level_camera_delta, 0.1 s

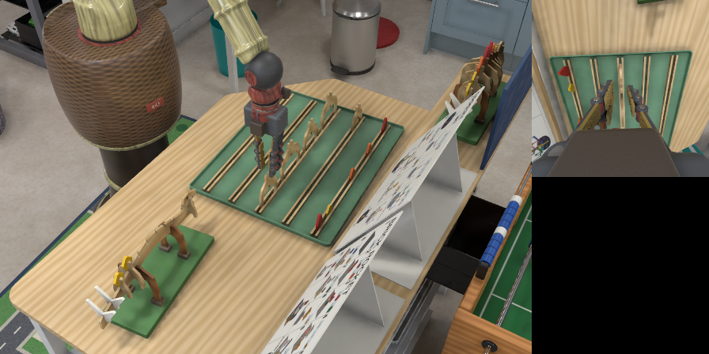R -31 1035 1083, 0 100 0, -86 0 50, 26. Base. Camera 1171, -2 71 71, 100 3 0

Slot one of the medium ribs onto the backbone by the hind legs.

R499505501 B500500500
